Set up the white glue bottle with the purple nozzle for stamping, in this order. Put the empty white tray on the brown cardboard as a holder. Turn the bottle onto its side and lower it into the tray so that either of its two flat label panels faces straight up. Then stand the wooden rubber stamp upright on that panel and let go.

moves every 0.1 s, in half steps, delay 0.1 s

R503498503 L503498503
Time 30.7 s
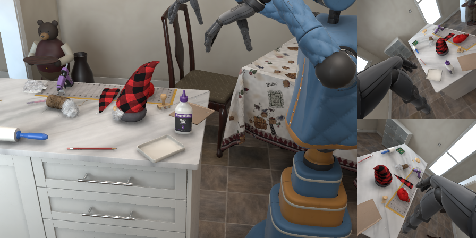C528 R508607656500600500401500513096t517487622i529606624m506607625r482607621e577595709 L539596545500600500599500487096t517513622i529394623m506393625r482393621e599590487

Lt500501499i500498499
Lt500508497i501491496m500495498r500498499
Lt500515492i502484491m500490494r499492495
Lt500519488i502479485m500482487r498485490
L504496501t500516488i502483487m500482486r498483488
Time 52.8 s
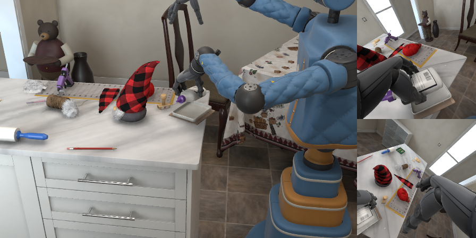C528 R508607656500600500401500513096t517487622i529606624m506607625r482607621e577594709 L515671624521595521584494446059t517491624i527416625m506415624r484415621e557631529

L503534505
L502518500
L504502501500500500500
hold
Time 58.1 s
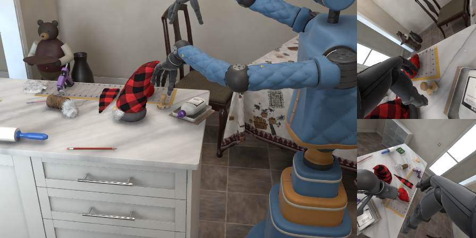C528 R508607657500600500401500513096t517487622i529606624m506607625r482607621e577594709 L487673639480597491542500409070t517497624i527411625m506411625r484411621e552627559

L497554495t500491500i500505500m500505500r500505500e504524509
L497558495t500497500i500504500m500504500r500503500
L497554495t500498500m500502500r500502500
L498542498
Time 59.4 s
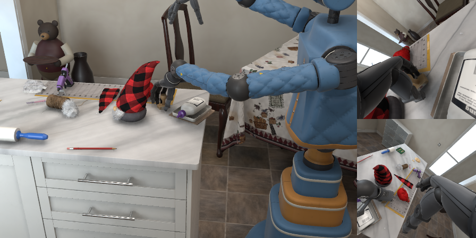C528 R508607656500600500401500513096t517487622i529606624m506607625r482607621e577594709 L485691637480597491542500409043t517483624i526425624m506424625r485423621e554636561

Lt500496500i500504500m500505500r500505500
Lt500496500i500504500m500505500r500505500
Lt500496500i500504500m500505500r500505500
Lt500495500i500504500m500505500r500505500
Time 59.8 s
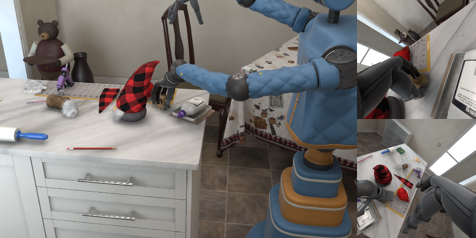C528 R508607657500600500401500513096t517487622i529606624m506607625r482607621e577594709 L485691638480597491542500409033t517478624i526428625m506430625r485430621e554636561

Lt500495500i500504500m500505500r500505500
Lt500495500i500505500m500505500r500505500
Lt500501500i500505500m500500499r500505500
Li500505500m500500499r500505500
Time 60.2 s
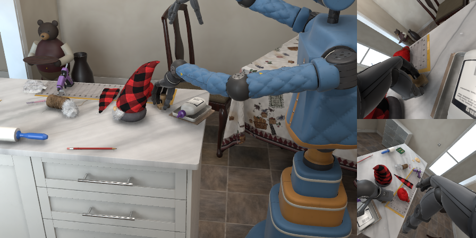C528 R508607657500600500401500513096t517487622i529606624m506607625r482607621e577594709 L485691638480597491542500409025t517475624i525432625m506434625r486436621e554636561

Lt500494498i500502499m500503499r500503500
Lt501486497i500504499m500505500
Lt501481495i500506498m500506499
Li499508498m500506498
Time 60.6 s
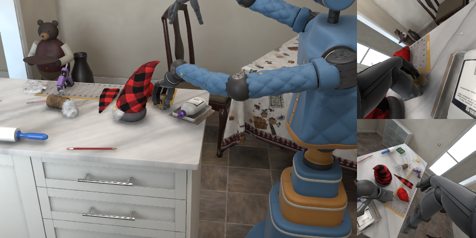C528 R508607657500600500401500513096t517487622i529606624m506607625r482607621e577594709 L485691638480597491542500409024t517474623i525433625m506434625r486439621e554636561

hold
Lt502484496
hold
hold
